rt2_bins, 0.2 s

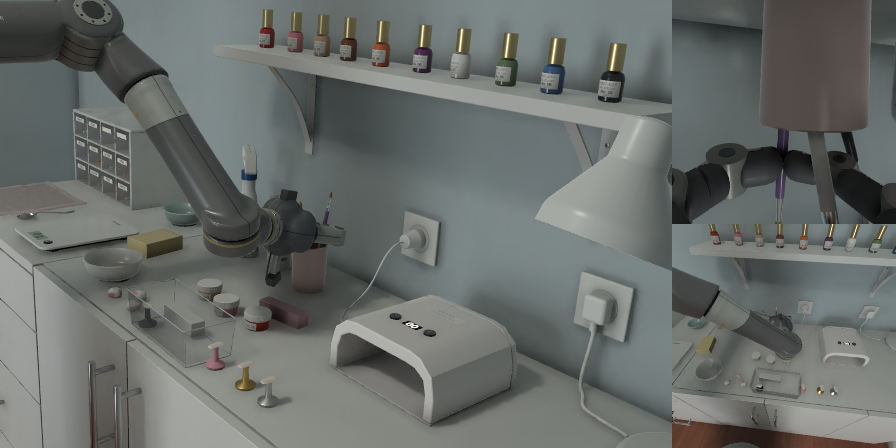R 463 -664 120, 86 -45 -25, 47 88 3, 0, tips 0 -13 159, 30 110 168, 0 10 160, -30 110 168. Camera -898 -767 543, 96 5 -29, 8 -100 6

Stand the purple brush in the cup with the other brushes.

0 128 128 121 128 128 128 255 128 128 128 128 128 128 128 128 128 128 128 128
